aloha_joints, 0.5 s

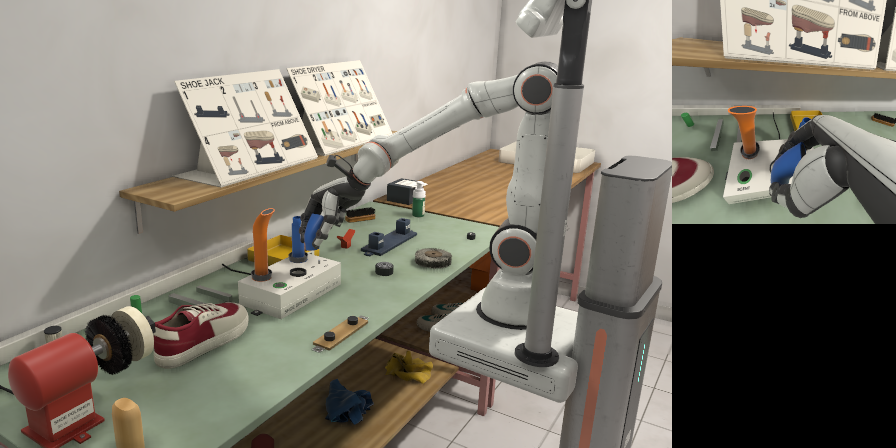R joints -11 -8 130 -11 22 44, 567 142 187, 10 42 -90, 91 -40 -9, 28, tips 22 42 176, 33 92 177, 9 92 177, -15 60 79, -31 60 72. Torso joints 465. Base. Camera -444 1327 762, 59 -74 -32, -79 -62 0
[-0.197, -0.139, 2.272, -0.195, 0.376, 0.770, 0.21, 0.022, 0.042, 0.176, 0.033, 0.092, 0.177, 0.009, 0.092, 0.177, -0.015, 0.060, 0.079, -0.031, 0.060, 0.072, 0.465, 0.000, 0.000, 0.000]

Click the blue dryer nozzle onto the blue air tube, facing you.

[-0.316, -0.121, 2.217, -0.897, 0.621, 1.627, 0.10, 0.023, 0.062, 0.170, 0.032, 0.081, 0.175, 0.008, 0.081, 0.173, -0.015, 0.061, 0.079, -0.031, 0.060, 0.072, 0.465, 0.000, 0.000, 0.000]
